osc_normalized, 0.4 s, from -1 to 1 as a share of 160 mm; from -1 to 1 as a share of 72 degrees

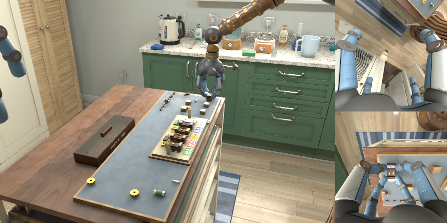R 568 -553 59, 0 0 -100, 58 81 0, 37, tips 0 -28 178, 29 1 178, 1 28 178, -28 -1 178. L 522 552 511, 0 0 -100, 0 -100 0, 195, tips 0 110 179, 110 0 179, 0 -110 179, -110 0 179. Base. Camera 92 719 664, 44 -77 -46, -87 -48 -2

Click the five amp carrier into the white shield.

[0.000, -0.002, 0.132, 0.000, 0.000, 0.000, 0.77, 0.000, 0.000, 0.000, 0.000, 0.000, 0.000, 0.000, 0.000, 0.000, 0.000, 0.000, 0.000, 0.000, 0.000, 0.000, 0.000, 0.000, 0.000, -1.00, 0.000, 0.000, 0.000, 0.000, 0.000, 0.000, 0.000, 0.000, 0.000, 0.000, 0.000, 0.000, 0.000, 0.000, 0.000]
